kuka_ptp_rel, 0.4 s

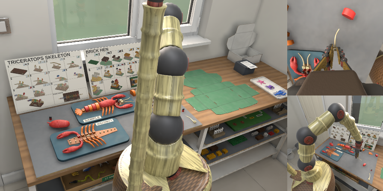R joints 42 21 36 91 0 32 57, 442 -367 67, 0 0 -100, -99 15 0, 12. Torso joints 208. Base. Camera -407 604 1000, 56 -61 -56, -69 -72 9

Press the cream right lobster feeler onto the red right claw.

PTP_REL {A1 -5.28, A2 -6.65, A3 -0.13, A4 5.47, A5 0.13, A6 1.55, A7 -13.87}
GRIP(0.0)
